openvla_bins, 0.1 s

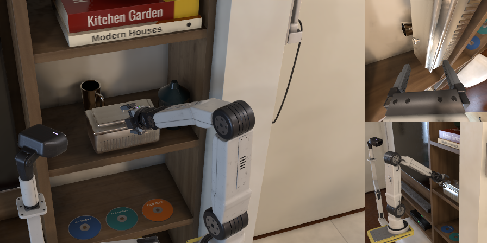R -163 -7 1845, -52 2 85, 36 91 20, 68. Camera 1278, 4 -79 -61

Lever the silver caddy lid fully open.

128 131 136 131 127 135 255
